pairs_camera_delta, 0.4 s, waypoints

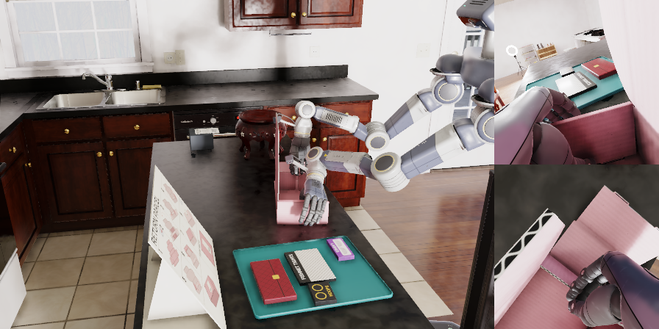R 177 27 1722, -9 87 -48, -5 48 88, 0, tips 11 41 124, 21 50 123, 4 51 125, -12 46 120, -26 51 109. L 173 173 1486, -35 94 -1, -11 -3 99, 60, tips 15 -8 124, 21 -83 125, 4 -84 126, -13 -84 122, -29 -86 110. Base. Camera 750, -2 -93 -37

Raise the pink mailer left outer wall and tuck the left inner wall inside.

R: position x=+0 y=+6 z=+2 rotation rx=+0.2 ry=+0.2 rz=-0.4 thumb thumb_x=+0 thumb_y=+3 thumb_z=-1 index index_x=+0 index_y=+4 index_z=+1 middle middle_x=+0 middle_y=-1 middle_z=+0 ring ring_x=-1 ring_y=+5 ring_z=+2 little little_x=-1 little_y=+2 little_z=+1 | L: position x=-3 y=+8 z=-4 rotation rx=-1.4 ry=-1.7 rz=+2.8 grip=-12 thumb thumb_x=-2 thumb_y=-5 thumb_z=+0 index index_x=+0 index_y=-3 index_z=+0 middle middle_x=+0 middle_y=-3 middle_z=+0 ring ring_x=+0 ring_y=-3 ring_z=+0 little little_x=+2 little_y=-2 little_z=+0 | base forward=+0 left=+0 turn_left=+0.0
